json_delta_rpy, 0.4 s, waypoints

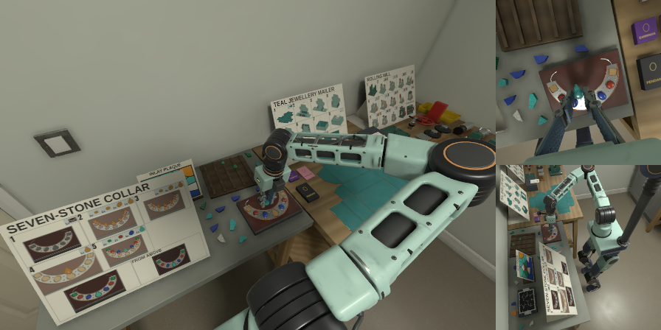R 382 -196 930, 12 -2 -99, -2 -100 1, 22. Base. Head -29 43. Camera -8 95 1557, 64 -35 -68, -48 -88 0

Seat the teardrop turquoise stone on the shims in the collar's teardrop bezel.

{"arm": {"position": {"x": -39.9, "y": -15.6, "z": -9.0}, "rotation": {"roll": 0.1, "pitch": 0.6, "yaw": 0.8}, "grip": 0.15}, "base": {"forward": -0.1, "left": 0.0, "turn_left": 0.0}}
